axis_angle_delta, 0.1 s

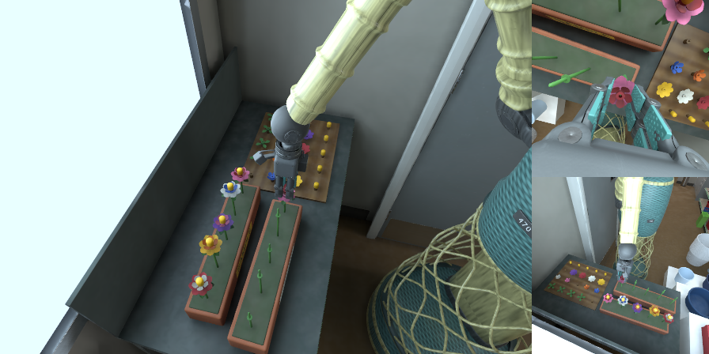R 644 -298 200, 1 0 -100, -45 -90 0, 31. Base. Camera 808 222 912, -13 -62 -78, -97 22 -2

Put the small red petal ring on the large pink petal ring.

position: 0.0 0.0 -0.6; gripper: 2.5
